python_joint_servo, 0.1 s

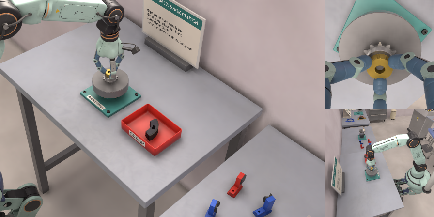R joints -7 14 87 -1 68 168, 486 63 120, 0 1 -100, -94 -34 0, 24, tips 0 -20 145, 18 10 145, -17 10 146. Torso joints 145. Base. Camera 37 -1048 1155, 37 60 -71, 88 -46 6
arm.servo_j([-0.129, 0.236, 1.517, -0.017, 1.192, 2.927])
arm.gripper.move(0.024)
arm.move_thumb(0.000, -0.020, 0.145)
arm.move_index(0.018, 0.010, 0.145)
arm.move_middle(-0.017, 0.010, 0.146)
torso.move(0.145)
base.move(0.000, 0.000, 0.000)

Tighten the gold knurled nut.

arm.servo_j([-0.127, 0.233, 1.518, -0.017, 1.194, 2.922])
arm.gripper.move(0.032)
arm.move_thumb(0.000, 0.015, 0.120)
arm.move_index(-0.025, -0.013, 0.103)
arm.move_middle(0.025, -0.016, 0.102)
